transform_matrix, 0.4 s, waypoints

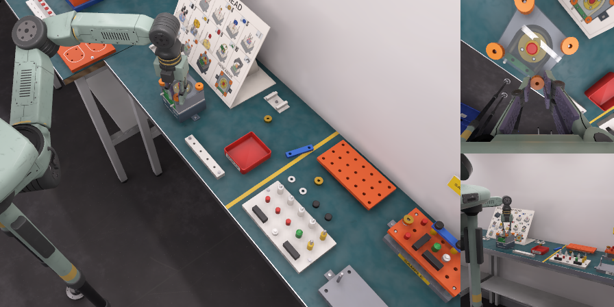R 668 -104 123, 0 -1 -100, 36 -93 0, 23. Base. Camera 45 -779 1144, 44 34 -83, 58 -81 -3
matrix: 0.935 0.355 -0.003 0.668 0.355 -0.935 -0.006 -0.104 -0.005 0.004 -1.000 0.123; gripper: 0.023
base: 0.000 0.000 0.000

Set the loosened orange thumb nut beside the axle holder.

matrix: 0.334 0.943 0.000 0.668 0.943 -0.334 -0.002 -0.104 -0.001 0.000 -1.000 0.124; gripper: 0.014
